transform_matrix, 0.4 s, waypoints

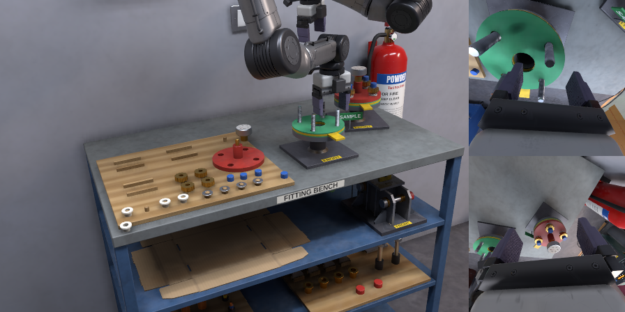R 417 -243 292, 10 -13 -99, 43 -89 16, 94. L 139 -120 135, 0 0 -100, -8 -100 0, 74. Base. Camera -942 685 609, 83 -37 -42, -44 -90 -6
right matrix: 0.896 0.433 0.098 0.417 0.443 -0.887 -0.130 -0.243 0.030 0.160 -0.987 0.292; gripper: 0.094
left matrix: 0.997 -0.075 0.002 0.139 -0.075 -0.997 0.000 -0.120 0.002 0.000 -1.000 0.135; gripper: 0.074
base: 0.000 0.000 0.000

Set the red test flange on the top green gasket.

right matrix: 0.896 0.433 0.098 0.417 0.443 -0.887 -0.130 -0.243 0.031 0.160 -0.987 0.292
left matrix: 0.997 -0.076 0.002 0.155 -0.076 -0.997 0.002 -0.049 0.002 -0.002 -1.000 0.184; gripper: 0.048
